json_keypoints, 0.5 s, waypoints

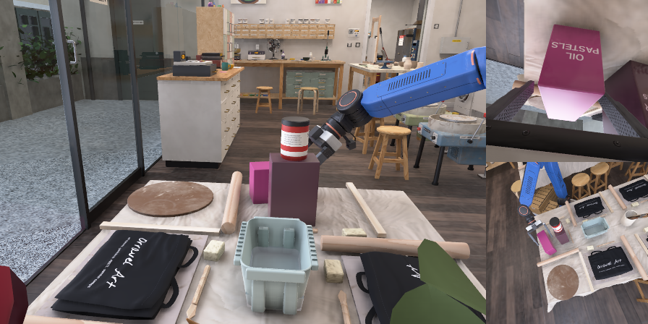R 491 -694 81, 60 -36 -71, 51 86 0, 128. Camera 1270 25 455, -60 -73 -31, -77 63 1
{"arm": {"points": [418.8, -651.2, 166.9, 453.1, -757.7, 81.0, 529.2, -630.8, 81.5]}}

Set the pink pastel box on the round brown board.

{"arm": {"points": [433.9, -660.8, 148.6, 476.9, -753.2, 63.1, 535.8, -655.1, 63.4]}}
